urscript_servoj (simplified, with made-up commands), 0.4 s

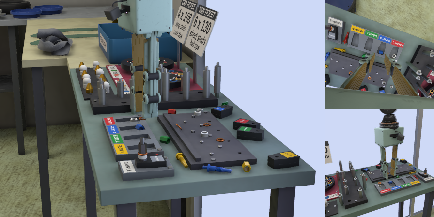R joints 33 40 97 0 43 47, 711 -436 869, 0 0 -100, 98 18 0, 39. Torso joints 18. Camera -410 -229 1208, 93 -20 -29, -21 -98 0
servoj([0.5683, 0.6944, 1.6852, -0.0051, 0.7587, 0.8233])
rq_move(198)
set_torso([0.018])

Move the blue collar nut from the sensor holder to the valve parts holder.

servoj([0.5620, 0.7033, 1.6928, -0.0034, 0.7484, 0.8154])
rq_move(212)
